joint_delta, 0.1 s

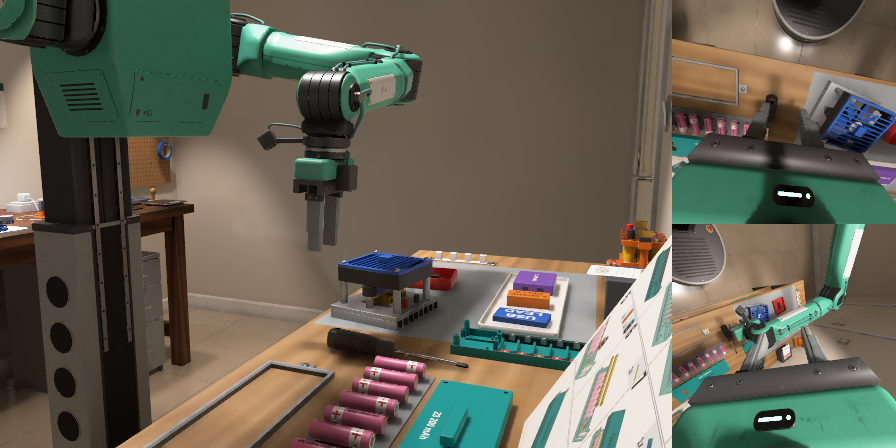R joints 78 59 -37 124 -54 85 73, 410 -180 563, -1 71 -71, 0 71 71, 50. L joints 78 4 -98 90 81 -81 -91, 490 -106 156, -5 -1 -100, -3 100 -1, 42. Torso joints 790. Base. Camera 877 -852 309, -43 89 -15, 90 44 -1

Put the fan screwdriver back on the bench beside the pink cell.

done
